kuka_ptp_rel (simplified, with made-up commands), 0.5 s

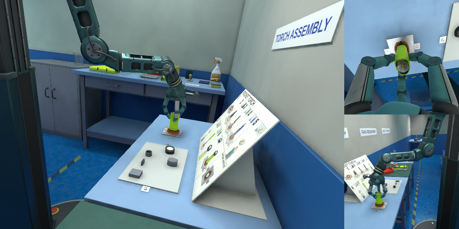R joints 4 9 82 16 -53 152, 497 -4 80, 2 -2 -100, -95 -32 -1, 29, tips 0 -22 151, 21 12 151, -18 10 151. Torso joints 838. Base. Camera 197 -768 361, 34 89 -31, 94 -32 11

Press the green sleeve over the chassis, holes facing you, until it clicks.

PTP_REL {A1 -0.04, A2 -0.15, A3 1.81, A4 -0.35, A5 -1.49, A6 0.59}
GRIP(38.0)
SET_thumb({thumb_x 0.0, thumb_y -17.9, thumb_z 5.3})
SET_index({index_x 20.1, index_y 12.2, index_z 7.6})
SET_middle({middle_x -21.6, middle_y 11.7, middle_z 7.6})
